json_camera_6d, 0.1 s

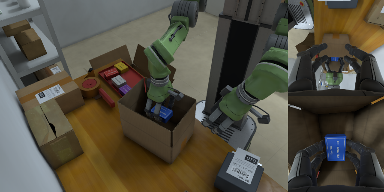R 64 59 857, 7 72 69, -62 58 -53, 45, tips 19 -30 147, 18 30 146, -18 30 146, -18 -30 146. L 216 72 698, -27 50 82, -60 58 -55, 44, tips 19 30 147, 18 -30 146, -18 -30 147, -18 31 146. Base. Camera 1536, -7 -72 -69
{"right": {"position": [0.064, 0.059, 0.857], "rotation": [0.782, 0.387, -0.488, -0.619, 0.575, -0.535], "gripper": 0.045, "thumb": [0.019, -0.030, 0.147], "index": [0.018, 0.030, 0.146], "middle": [-0.018, 0.030, 0.146], "ring": [-0.018, -0.030, 0.146]}, "left": {"position": [0.216, 0.072, 0.698], "rotation": [0.755, 0.642, -0.136, -0.597, 0.585, -0.550], "gripper": 0.044, "thumb": [0.019, 0.030, 0.147], "index": [0.018, -0.030, 0.146], "middle": [-0.018, -0.030, 0.147], "ring": [-0.018, 0.031, 0.146]}, "base": [0.000, 0.000, 0.000]}

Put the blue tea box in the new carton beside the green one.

{"right": {"position": [0.068, 0.103, 0.898], "rotation": [0.782, 0.386, -0.489, -0.619, 0.570, -0.540], "gripper": 0.030, "thumb": [0.019, -0.022, 0.145], "index": [0.018, 0.018, 0.144], "middle": [-0.018, 0.020, 0.144], "ring": [-0.018, -0.019, 0.144]}, "left": {"position": [0.216, 0.072, 0.698], "rotation": [0.755, 0.642, -0.137, -0.597, 0.585, -0.550], "gripper": 0.044, "thumb": [0.019, 0.030, 0.147], "index": [0.018, -0.030, 0.146], "middle": [-0.018, -0.030, 0.147], "ring": [-0.018, 0.031, 0.146]}, "base": [0.000, 0.000, 0.000]}
